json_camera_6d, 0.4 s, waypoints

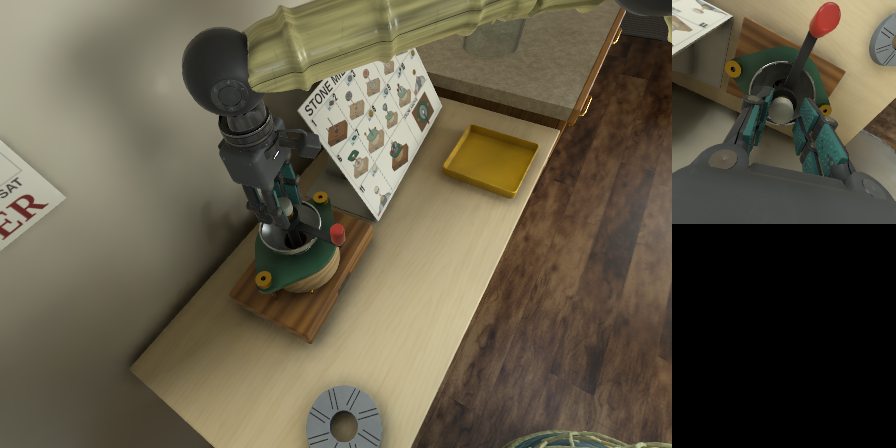R -90 -31 577, 11 56 82, -36 80 -49, 37. Camera 675, -12 -57 -82
{"arm": {"position": [-0.090, -0.031, 0.577], "rotation": [0.928, 0.237, -0.288, -0.355, 0.796, -0.490], "gripper": 0.037}}

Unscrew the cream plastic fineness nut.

{"arm": {"position": [-0.089, -0.031, 0.577], "rotation": [0.723, 0.520, -0.455, -0.681, 0.648, -0.342], "gripper": 0.037}}
